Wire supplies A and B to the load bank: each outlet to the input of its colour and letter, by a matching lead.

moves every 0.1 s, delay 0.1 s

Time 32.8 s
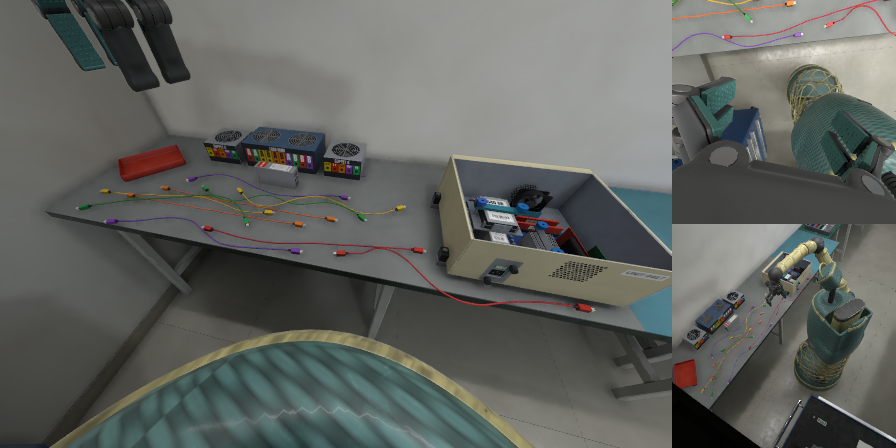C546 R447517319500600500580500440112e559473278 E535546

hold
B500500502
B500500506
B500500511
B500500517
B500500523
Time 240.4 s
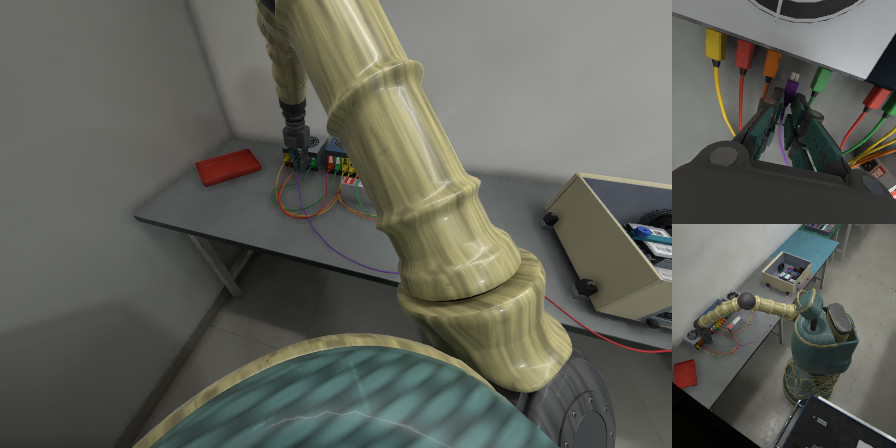C546 R468618439500600500596500471012e490494341 E473546

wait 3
R500500500
hold
hold
R501500502500501500500
R503500505500502500500
R503500506
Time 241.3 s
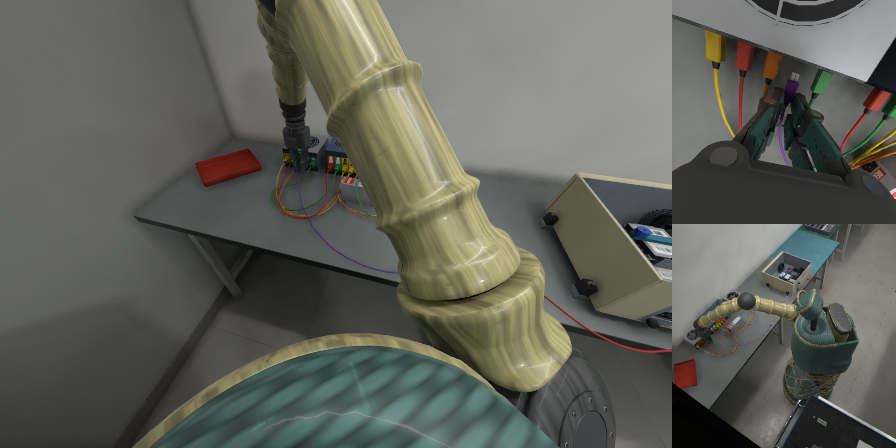C546 R468618439500600500596500471012e490495341 E473546

R502499507
R502499507
R502499507
R502500508
R503500509
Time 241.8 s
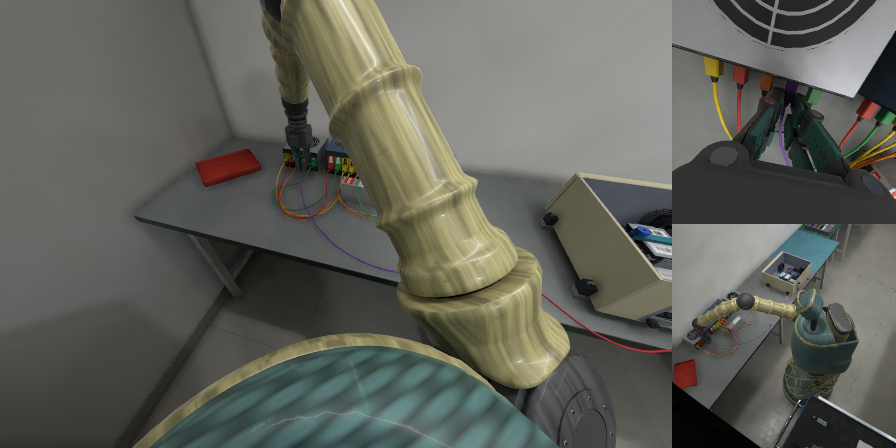C546 R469618443500600499595500470012e491496344 E473546

R502500506
hold
hold
R500500501
R500500499
R500500498
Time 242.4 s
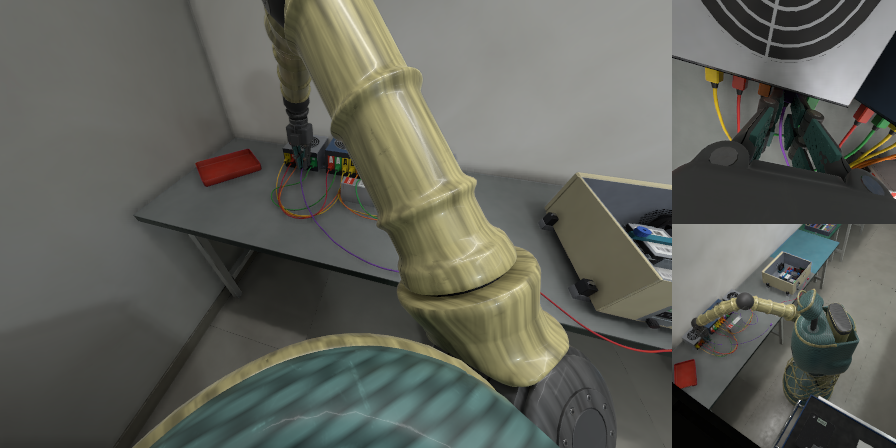C546 R470618444500600499595500470012e491497345 E473546

hold
hold
R500499500500500500500
hold
hold
hold
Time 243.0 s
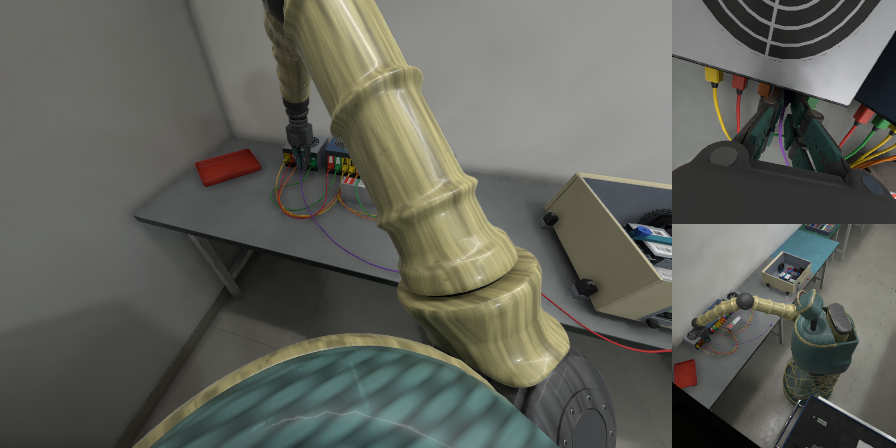C546 R470618444500600500595500470012e491497344 E473546

R500500499500500500510
R500500499500500500505
hold
R500499500
R500497500
R499492498
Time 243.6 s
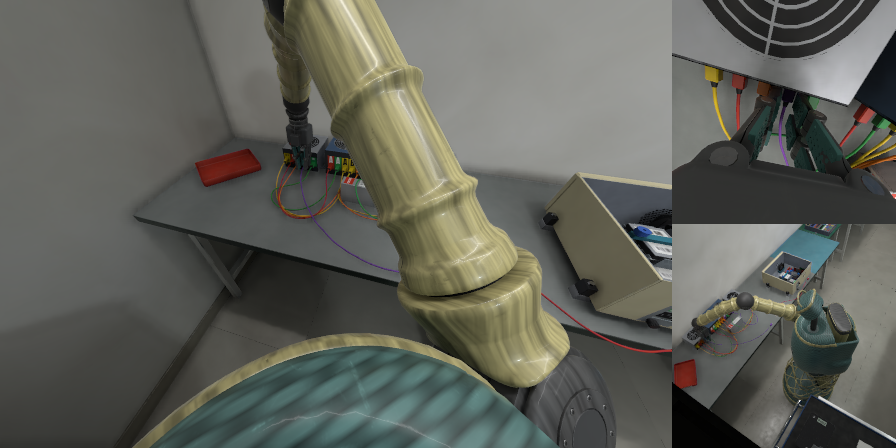C546 R470618444500600500595500470017e491497344 E473546

R498486492
R496479479500501499500
R496476465
R501478453
R507481447
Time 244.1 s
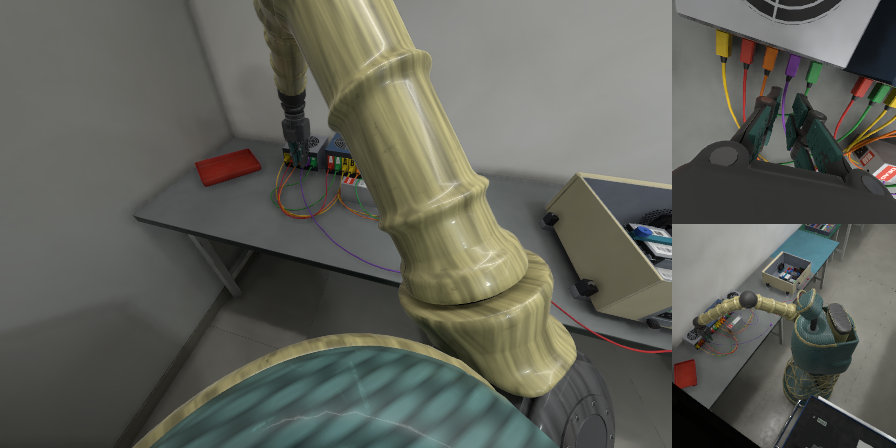C546 R468610435500600500595500469017e490489335 E473546

R510483445
R509485449
R507487457
R506491468
R504494479
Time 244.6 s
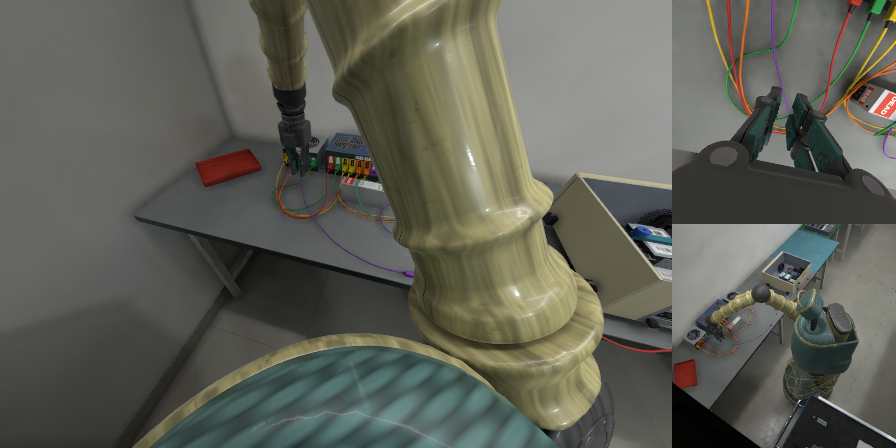C546 R472601408500600501595500469017e492472313 E473546

R502497489
R501499495
R500500499
hold
hold
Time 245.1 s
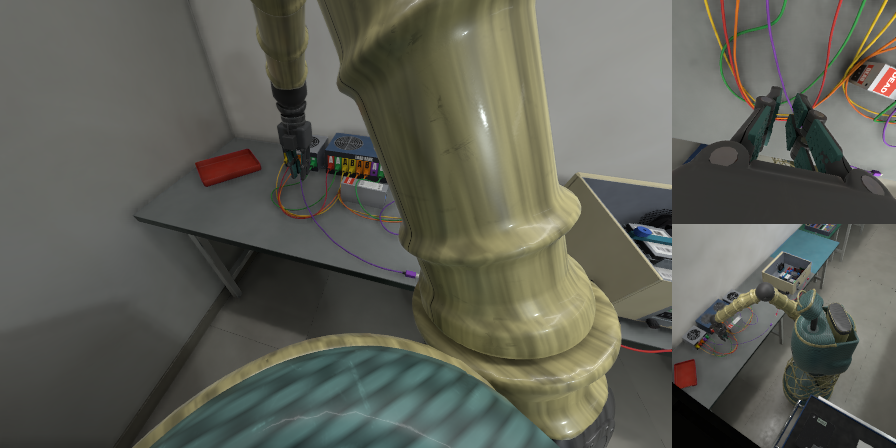C546 R473599402500600500595500469017e493469308 E473546

hold
hold
B500500495
B500500484
B500500470
R502500500 B500500458
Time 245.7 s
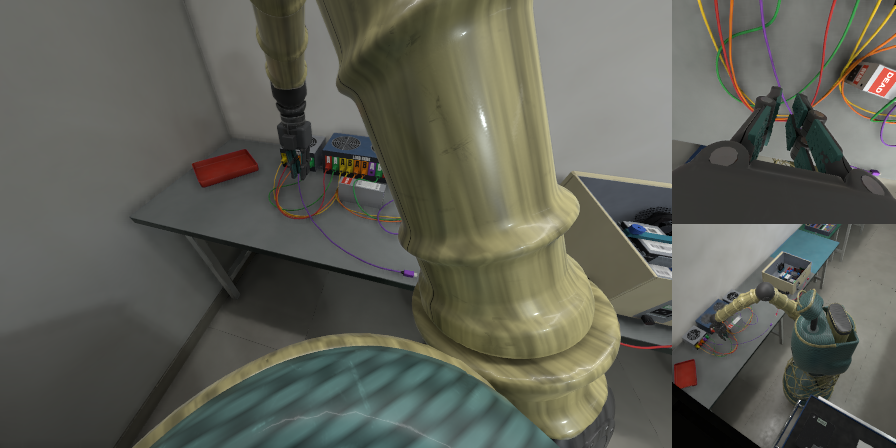C546 R473599402501600500595499469017e493469308 E473546

R502500500 B500500447
B500500438
R501499500 B500500432
R501499500 B500500428
B500500426
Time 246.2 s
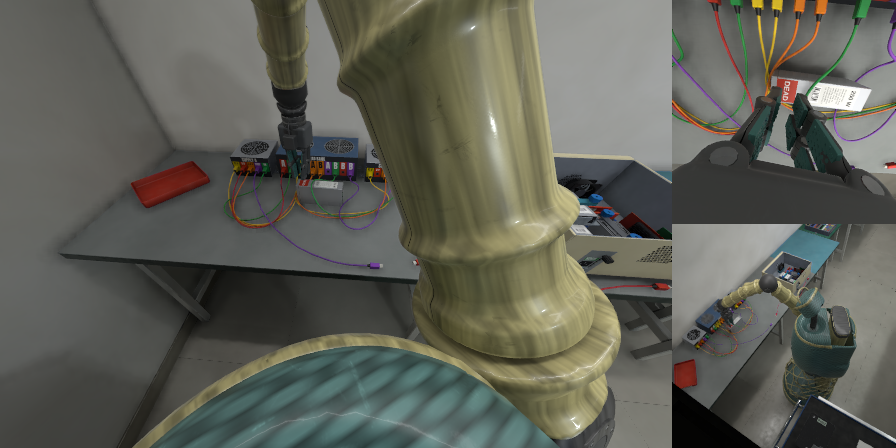C546 R474599402501600500595499469017e493469308 E473546

B500500427
B500500430
B500500436
B500500444
B500500455
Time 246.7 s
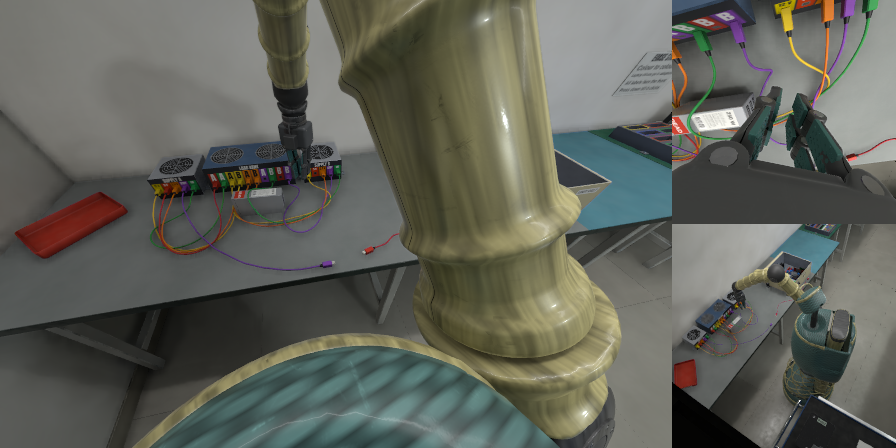C546 R474599402500600500595500469017e494469308 E473546

B500500467
R498500499 B500500479
hold
R498500499
hold
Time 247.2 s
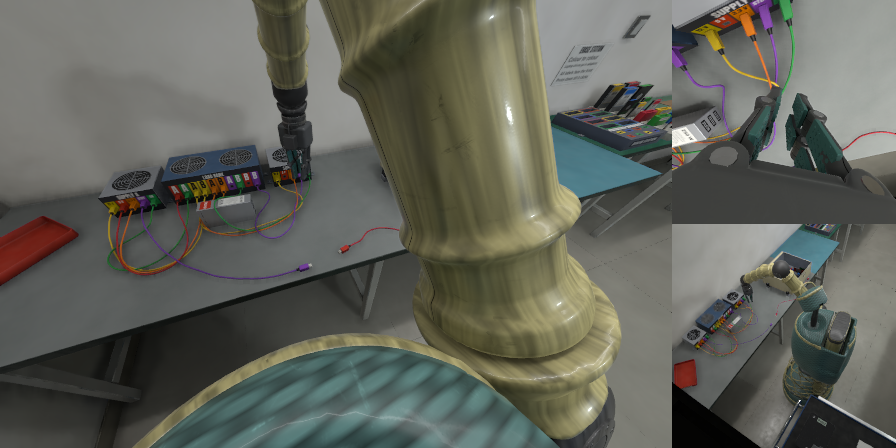C546 R473599402500600500595500469017e493469308 E473546

hold
hold
R500501493500503500511
R500503485500506500500
R501505472500511500500e505491485
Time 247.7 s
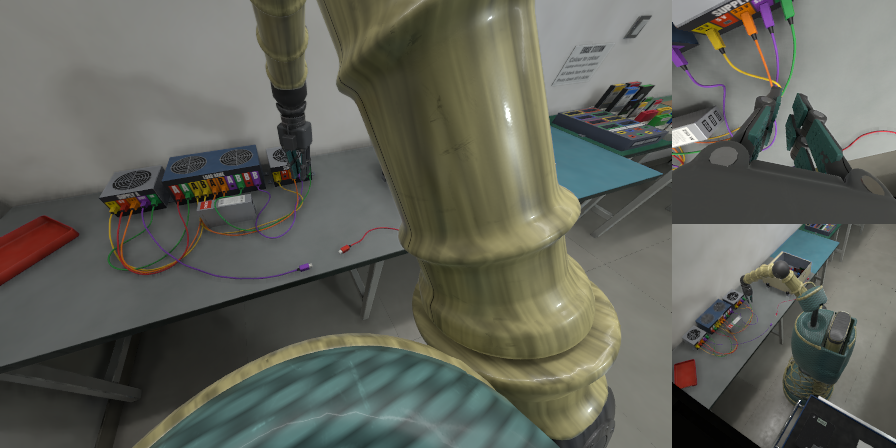C546 R473600401500600500594500467021e493469307 E473546

R501507460500516500500e513486481
R502508449500520500500e513484475
R502509443500522500500e511484471
R501510441500523500500e512486471
R502511441500524500500e513487473
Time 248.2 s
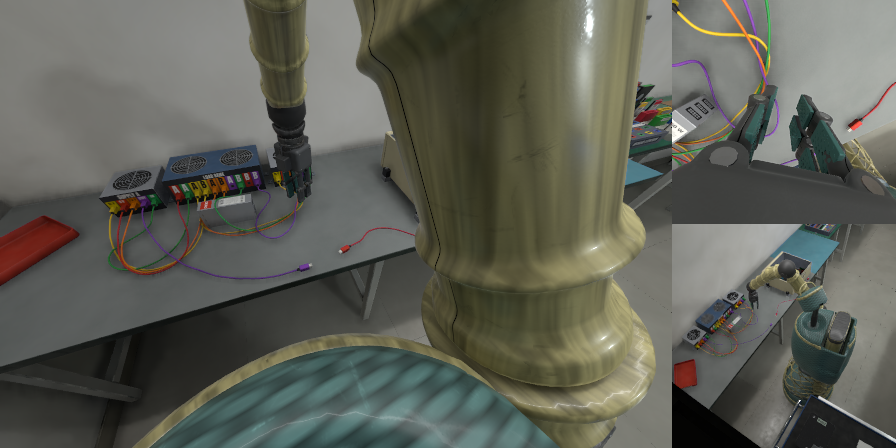C546 R474604378500600500580500439028e497462295 E473546

R503511441499524500500e514488475
R502511441499523500500e516489479
R502513443499520499500e514491482
R502515447499517500500e507494483
R501516456499511500500e503497490
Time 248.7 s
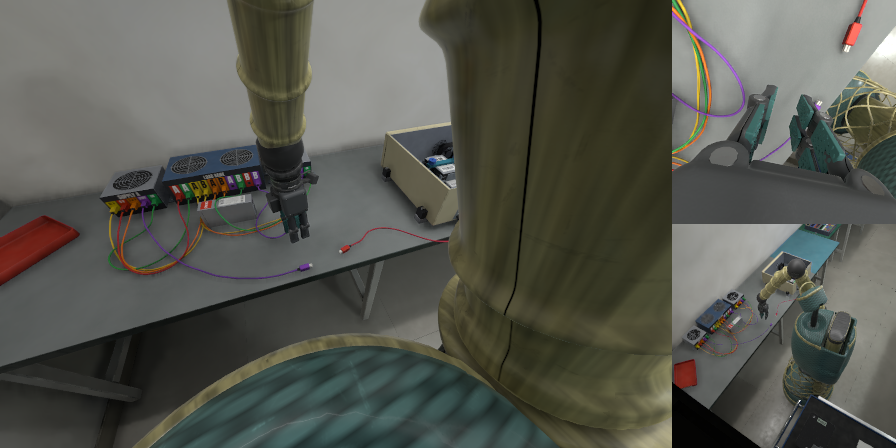C546 R474611346500600501547500412028e504456281 E473546

R501515465499506500500e505498500
R501511478e505499505
R501508487e502500504
R499504494e501500503
hold
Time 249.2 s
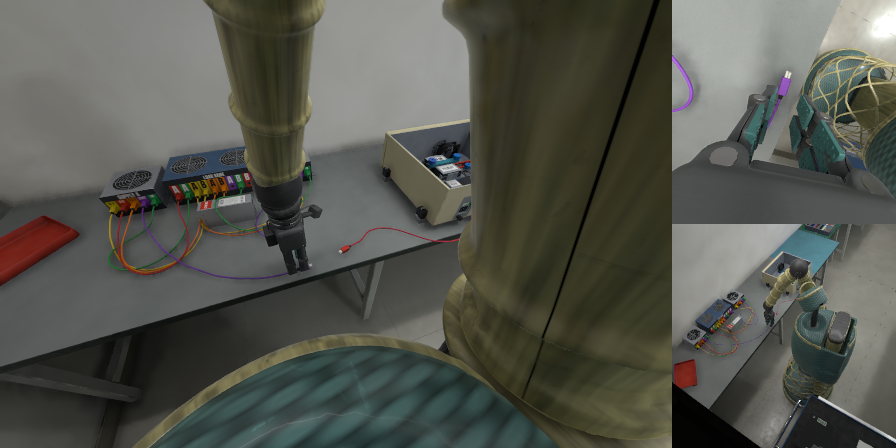C546 R475618329500600500536500407028e504455278 E473546

hold
hold
hold
R499503502500501500500
R498508503
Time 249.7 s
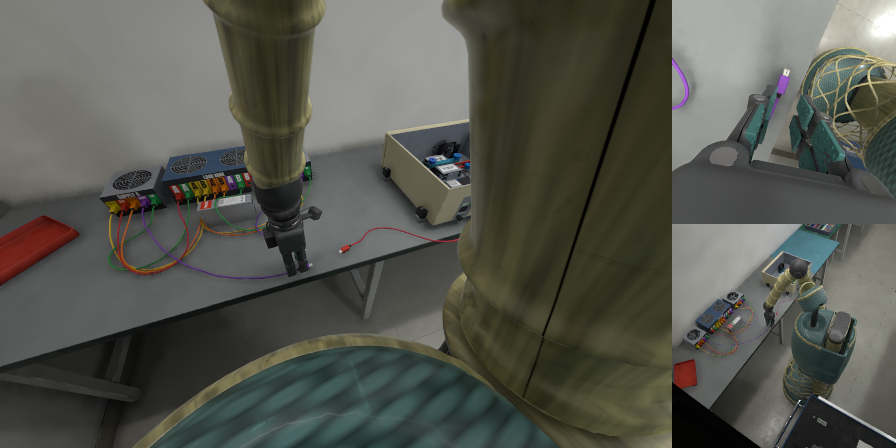C546 R475618329500600500536500407028e505455279 E473546

R497514504500502500500
R497518505
R498515503500501500500
R499510501
hold
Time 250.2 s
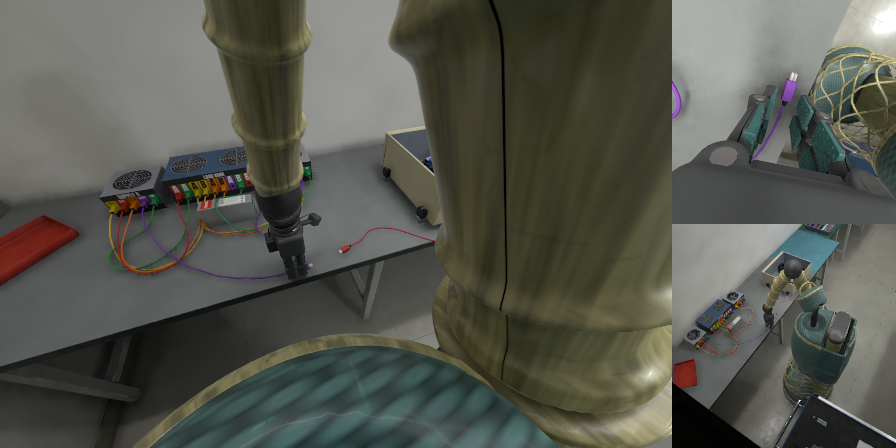C546 R474626331500600500534500406028e499459287 E473546

hold
hold
R500500500500500500471
hold
hold
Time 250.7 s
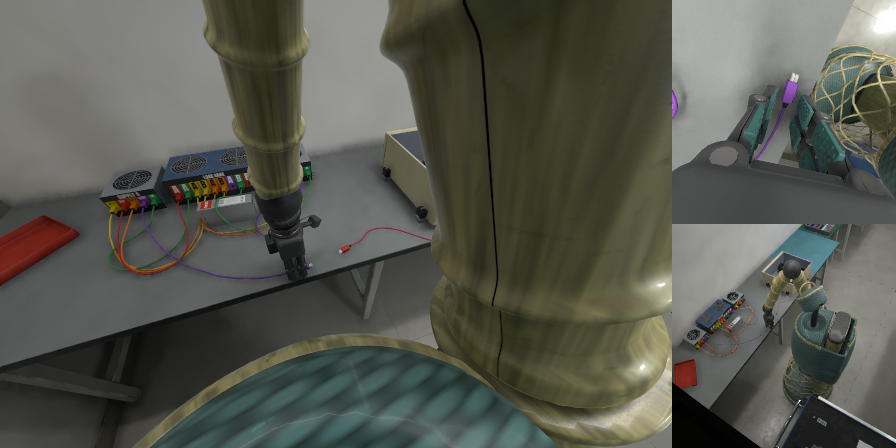C546 R474626331500600500534500406015e499459288 E473546

hold
hold
hold
R500496500
R499490500
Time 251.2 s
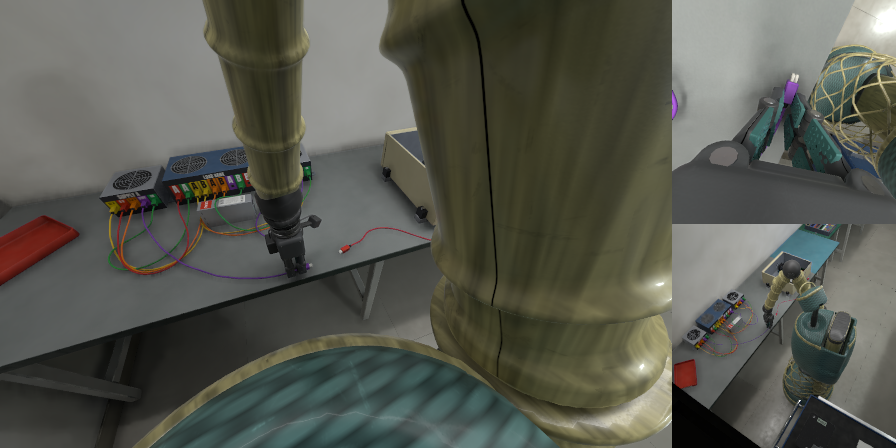C546 R474626331500600500534500406012e499459288 E473546

R495480500
R487469502500499500500e516489476
R473468505500493500500e516491486
R457478509500484500500e509498509
R445489511500478500500e497505524
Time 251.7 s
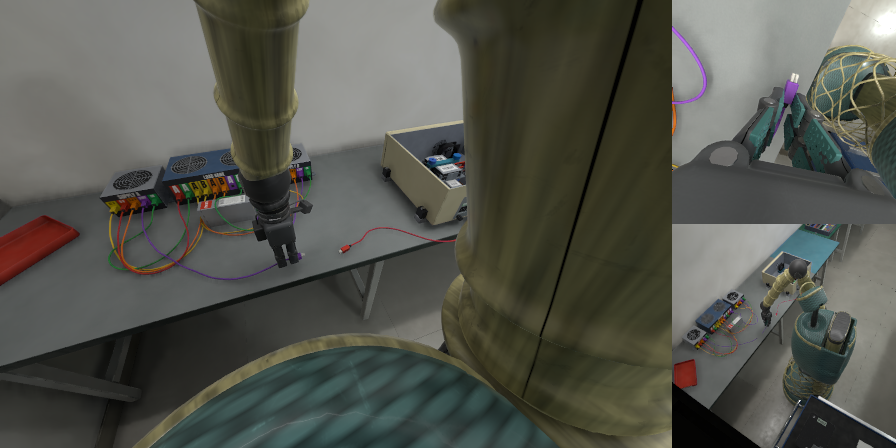C546 R467614332500600500538500407012e504455279 E473546

R440497512500475500500e486511527
R440499511500474501500
R441500511500473501500
R441501512500473501500
R440501512500473501500
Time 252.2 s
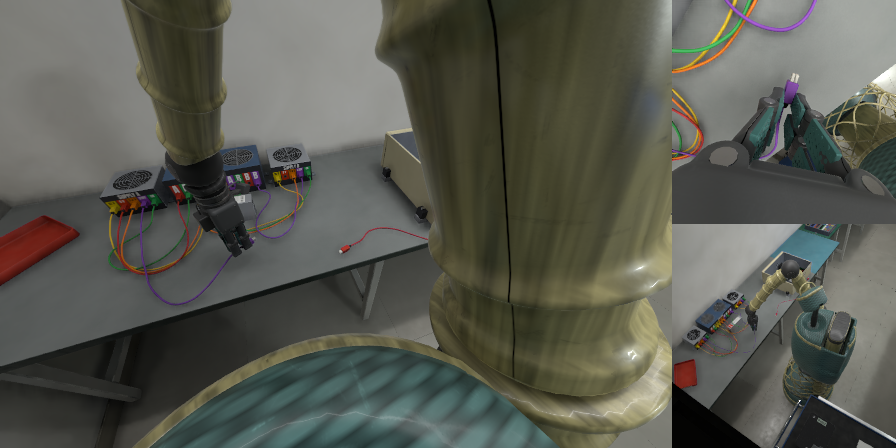C546 R436611339501600500576499435012e497461292 E473546

R440500512500473501500
R441500512500473501500
R445501516500475501500e481525532
R450501522500476501500
R459501529500479501500
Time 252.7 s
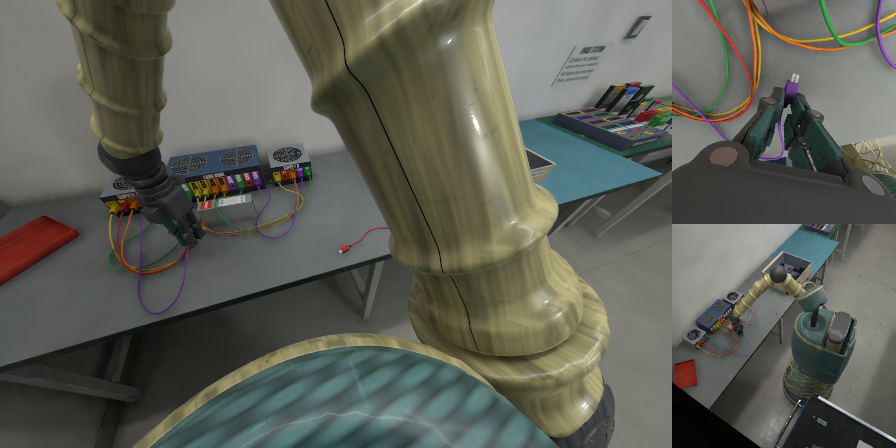C546 R401611347501600500599499484012e483477311 E473546

R468501536500482501500
R476502543500484501500
R481502551500485501500e497529538
R484502552500486501500e499529536
R487502546501488501500e499527529
